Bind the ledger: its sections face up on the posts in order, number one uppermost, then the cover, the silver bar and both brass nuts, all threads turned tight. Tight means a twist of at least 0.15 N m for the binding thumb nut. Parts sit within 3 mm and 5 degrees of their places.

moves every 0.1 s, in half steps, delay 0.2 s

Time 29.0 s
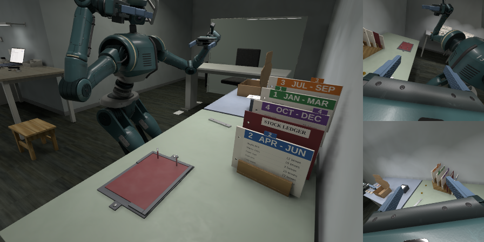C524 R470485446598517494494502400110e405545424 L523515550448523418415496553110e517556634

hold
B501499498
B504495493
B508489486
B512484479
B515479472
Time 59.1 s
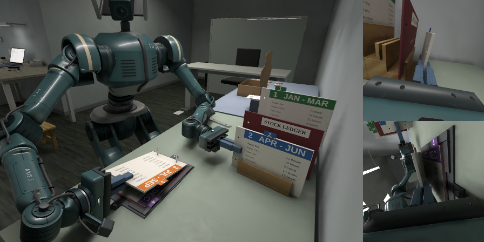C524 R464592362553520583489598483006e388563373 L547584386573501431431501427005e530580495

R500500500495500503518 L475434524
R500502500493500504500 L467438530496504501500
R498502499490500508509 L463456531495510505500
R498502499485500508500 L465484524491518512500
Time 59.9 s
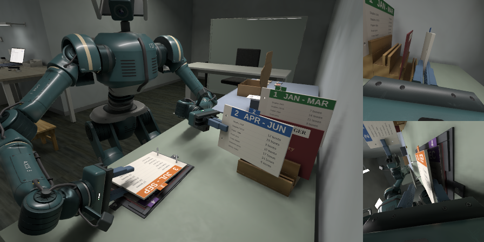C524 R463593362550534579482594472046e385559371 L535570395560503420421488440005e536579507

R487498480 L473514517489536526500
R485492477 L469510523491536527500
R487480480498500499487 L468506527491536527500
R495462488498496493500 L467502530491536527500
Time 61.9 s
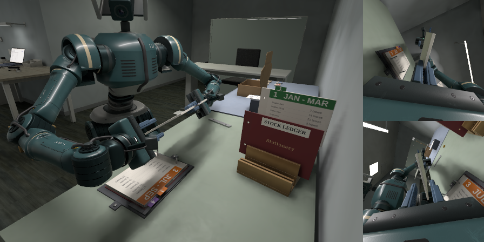C524 R482561376544508590549581469033e398563371 L505564421456494411450419530005e545564544

R507502514
R513504528500500500497
R518504540
R521504545
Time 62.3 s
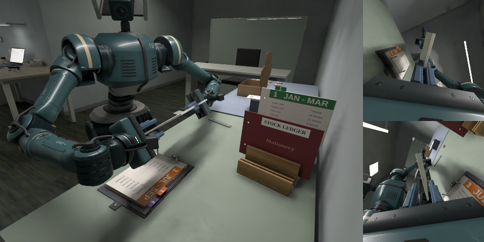C524 R482561377544508590549581469029e398563372 L505564422456494411451418530005e545564544

R518504540
R513502528
R507500514
hold
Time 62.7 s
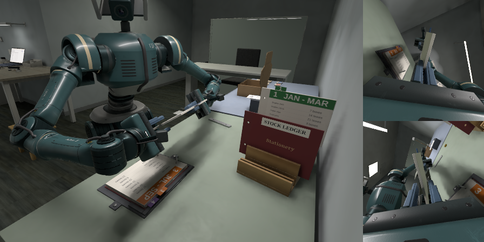C524 R487562386544508590549581469027e397566373 L505564422456494411451418530005e545564544

hold
R501500498500500500473
hold
R500500500
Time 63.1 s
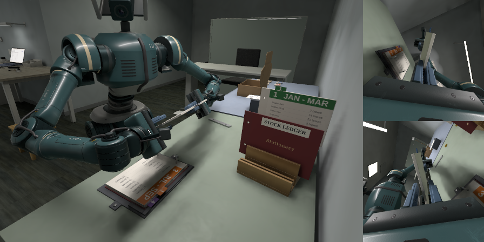C524 R487562388544508590549581469027e397566374 L505564422456494411451418530005e545564544

hold
hold
hold
hold
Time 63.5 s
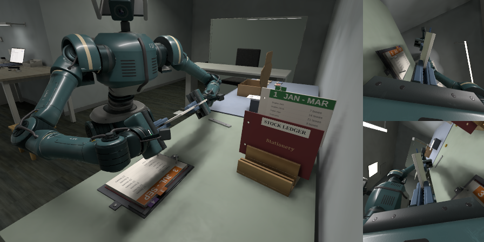C524 R487562388544508590549581469005e398566374 L505564422456494411450419530005e545564544

hold
L500498500499500502519
hold
hold
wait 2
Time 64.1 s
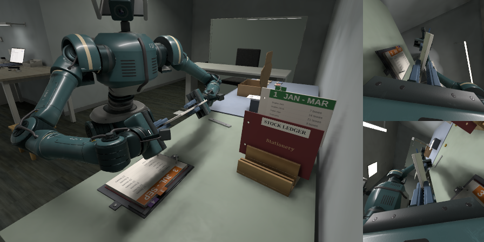C524 R487562388544508590549581469005e397566374 L505564422456494411451418530021e545564544

hold
L503502505500500500507
L508502517
R497502495503500505500 L521502530499498498509
R491508487505500512500 L534504542500494494500
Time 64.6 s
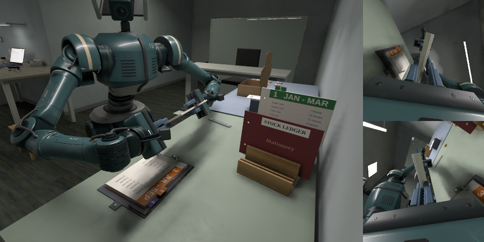C524 R487562388544508590549581469005e398566373 L505564422456493411451418530024e545564544

R479518470509502521500 L553506541501484488500
R464530451514502533500 L571508527501474480500
R447540436520506543500 L581508507501464473500
R436546429521510545500 L581506491502458469500
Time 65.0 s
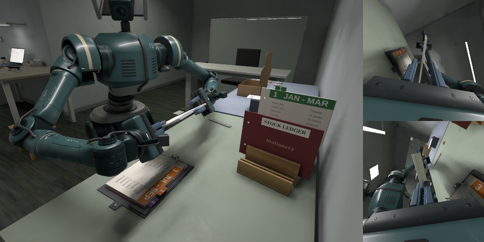C524 R485564385543509590541586471005e397565373 L513565430461496408445421527033e542560554

R432546428520514543500 L577504481503456468500
R435548433517518538500 L570502477503456468500
R446548448513516528500 L564498478503456468500
R465544468510510515500 L559496481505456466500
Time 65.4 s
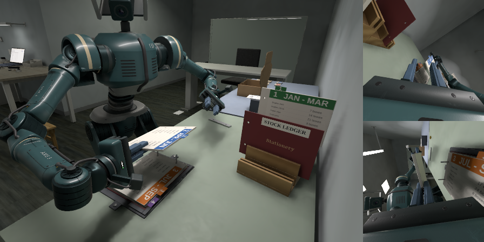C524 R470575368548511587505599484005e389561371 L532566428493504400422438503033e540560557

R483534485507506506500 L559494483507456465500e505522464
R495524495 L558494485509456465500
R500512500 L556492490511456468500
R502504501 L556490492513456468500
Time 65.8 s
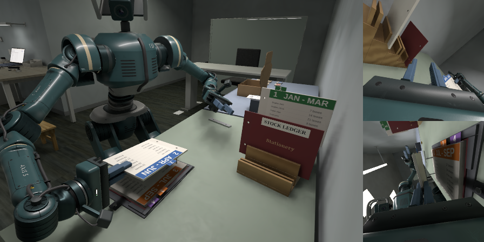C524 R464583362553511584494599491005e388561372 L543565425523505403412457478033e541564552

L553488496514458471500
L549486497514460473500
L540486498513464476500
L531488500511472482500
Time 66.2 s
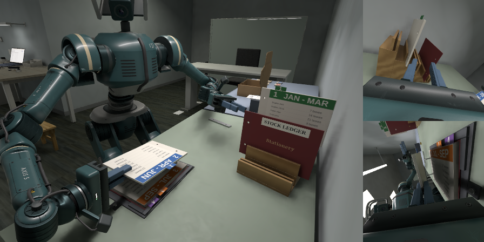C524 R464585361553511584494599491005e389562372 L555563423553504416417482447033e542569542

L522490502508480488500
L514494502505488491500
L506496500503494495500
hold
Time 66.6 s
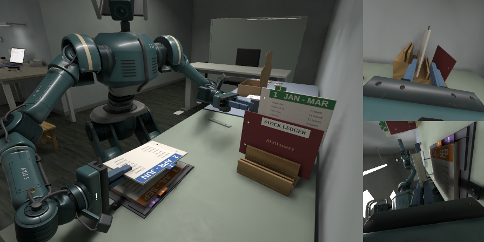C524 R464585361553511584494599491005e389562372 L563560423571501429429499429033e542573533

hold
hold
R500502500 L511500489498500501495
R500504500 L525500478498500501493
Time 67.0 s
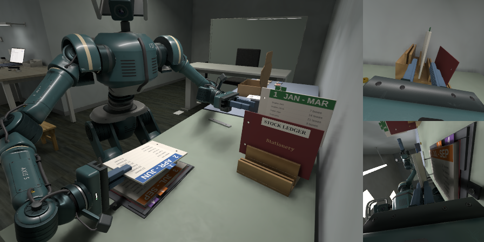C524 R464585361553511584494599491005e389562372 L563560423573501431431502427033e542573531

R500506500 L534500468
R500508500 L537498462
R500510500 L531498469
R502512501 L522500479500500500474
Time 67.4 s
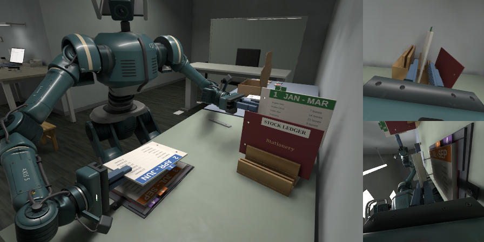C524 R464586361553511584494599491005e389562372 L570560416573500431431500427026e543573526

R501514502499500502500 L511500490
R500514500497500503500
R500514500495500503500
R501514502495500503500
